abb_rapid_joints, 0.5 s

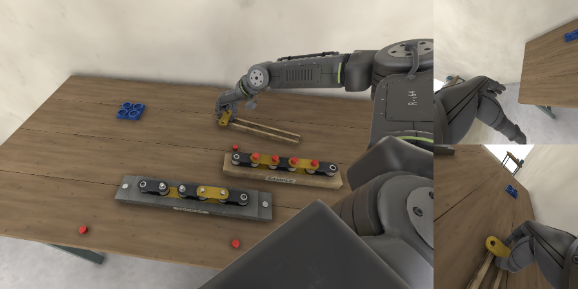R joints 96 69 -120 92 108 -31 -25, 536 -350 24, 0 0 -100, 81 58 0, 13, tips 12 22 104, 13 58 105, 5 37 59, -8 34 53, -18 33 48. L joints 146 81 -121 107 89 -77 26, 476 401 302, 0 0 -100, -100 0 0, 81, tips 13 10 103, 18 -89 104, 3 -90 105, -11 -90 102, -24 -88 86. Torso joints 679. Base. Head -33 51. Camera 117 -41 523, 52 -34 -78, -54 -84 0
T_ROB_R: MoveAbsJ [96.1,69.1,-119.6,91.7,108.0,-31.0,-25.3], vmax, fine, tool0;
T_ROB_R: g_MoveTo 12.6;
T_ROB_R: Set_thumb [12.3,22.3,104.5];
T_ROB_R: Set_index [12.6,58.2,105.2];
T_ROB_R: Set_middle [4.9,36.7,59.5];
T_ROB_R: Set_ring [-8.3,33.7,52.6];
T_ROB_R: Set_little [-17.7,33.2,47.9];
T_ROB_L: MoveAbsJ [146.0,81.2,-121.3,107.5,89.0,-77.2,25.6], vmax, fine, tool0;
T_ROB_L: g_MoveTo 80.6;
T_ROB_L: Set_thumb [12.6,10.4,103.3];
T_ROB_L: Set_index [17.7,-89.0,104.3];
T_ROB_L: Set_middle [3.4,-89.5,105.2];
T_ROB_L: Set_ring [-10.5,-90.1,102.1];
T_ROB_L: Set_little [-23.7,-87.9,85.7];
Set_torso [679.2];
Set_base [0.0,0.0,0.0];
Set_head [-32.9,51.3];

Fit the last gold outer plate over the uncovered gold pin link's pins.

T_ROB_R: MoveAbsJ [99.7,71.1,-114.6,98.9,112.4,-41.6,-36.2], vmax, fine, tool0;
T_ROB_R: g_MoveTo 0.0;
T_ROB_R: Set_thumb [12.8,31.6,102.0];
T_ROB_R: Set_index [13.6,48.2,103.2];
T_ROB_R: Set_middle [5.6,36.8,54.0];
T_ROB_R: Set_ring [-8.2,33.7,49.7];
T_ROB_R: Set_little [-17.2,33.2,45.0];
Set_base [-0.1,0.1,0.0];
